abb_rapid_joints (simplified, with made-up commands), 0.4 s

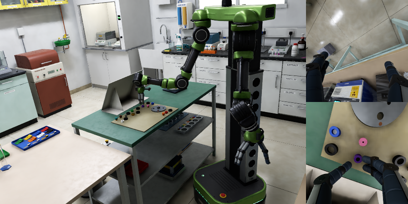R joints 30 18 86 -41 -101 -98, 475 -527 54, 0 0 -100, 51 86 0, 24, tips 0 -21 145, 12 20 146, -12 20 146. L joints 48 14 103 -37 -113 -69, 372 635 126, 25 28 -93, -95 23 -19, 126, tips 0 75 145, 12 -74 147, -12 -74 147. Torso joints 657. Base. Camera 1110 1389 848, -33 -87 -37, -92 39 -9
T_ROB_R: MoveAbsJ [29.8,18.0,85.6,-40.8,-100.9,-97.9], v10, fine, tool0;
T_ROB_R: g_MoveTo 23.5;
T_ROB_R: Set_thumb [0.0,-20.7,145.0];
T_ROB_R: Set_index [11.5,19.7,146.3];
T_ROB_R: Set_middle [-11.5,20.1,146.2];
T_ROB_L: MoveAbsJ [48.1,14.1,103.0,-36.9,-112.8,-69.4], v10, fine, tool0;
T_ROB_L: g_MoveTo 126.1;
T_ROB_L: Set_thumb [0.0,75.2,145.4];
T_ROB_L: Set_index [11.5,-74.1,146.5];
T_ROB_L: Set_middle [-11.5,-74.1,146.5];
Set_torso [657.3];
Set_base [0.0,0.0,0.0];

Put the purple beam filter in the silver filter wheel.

T_ROB_R: MoveAbsJ [29.8,17.8,84.4,-40.4,-99.8,-96.8], v20, fine, tool0;
T_ROB_R: Set_thumb [0.0,-20.8,145.0];
T_ROB_R: Set_index [11.5,19.2,146.2];
T_ROB_R: Set_middle [-11.5,20.2,146.1];
